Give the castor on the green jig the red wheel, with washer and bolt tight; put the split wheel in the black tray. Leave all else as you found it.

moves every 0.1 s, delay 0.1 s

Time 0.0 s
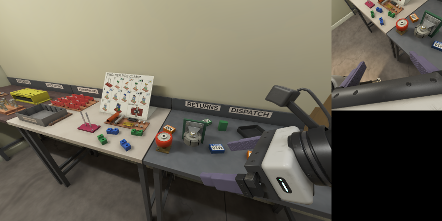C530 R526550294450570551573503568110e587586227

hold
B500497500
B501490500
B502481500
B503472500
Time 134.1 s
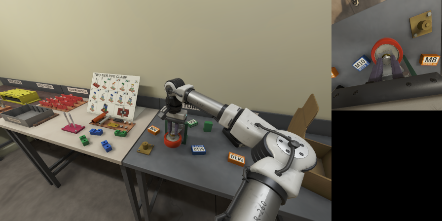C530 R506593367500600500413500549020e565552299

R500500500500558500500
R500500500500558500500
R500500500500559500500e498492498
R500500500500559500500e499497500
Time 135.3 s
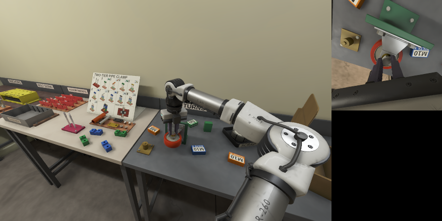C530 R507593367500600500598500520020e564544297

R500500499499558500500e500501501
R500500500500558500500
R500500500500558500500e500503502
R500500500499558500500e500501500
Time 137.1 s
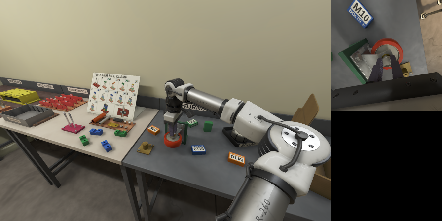C530 R507593367500600500455500411020e564544296

hold
hold
R500500500500487500500
R500500500500466500500
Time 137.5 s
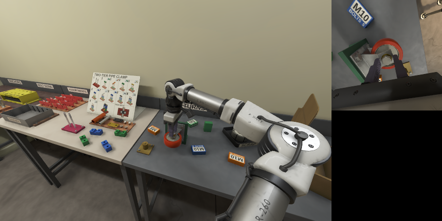C530 R507593367500600500456500410032e564544296

R500500500500449500500
R500500500500443500500
R499500500500442500500e503518507
R500500500500442500500
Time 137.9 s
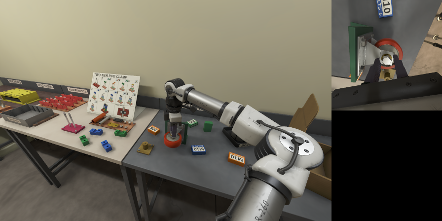C530 R507593367500600500523500403032e565548298

R500501500500442500500
R500501500500442500500e500504501
R500500500500442500500e499499500
R500499500500442500500
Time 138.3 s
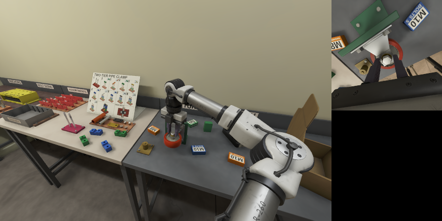C530 R506593367500600500586500449032e566553300

R500499500500442500500e500499500
R500500500500442500500e500499500
R501500500500442500500
R500500500500442500500e500500500
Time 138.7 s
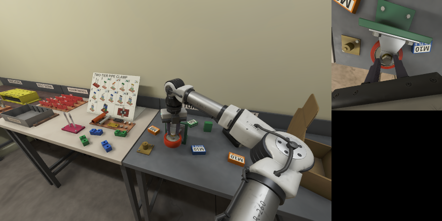C530 R506593367500600500596500526032e565553300

R500501500500442500500e500498499
R500500500500442500500
R500500500500442501500e500500500
R500500500500442501500e500497499
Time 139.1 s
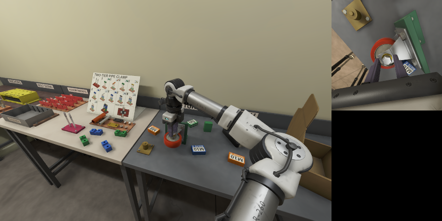C530 R507593367500600500548500588032e566554300

R500500500500442500500
R500500500500442500500e499500501
R500501500500442500500e499498500
R500500500500442500500
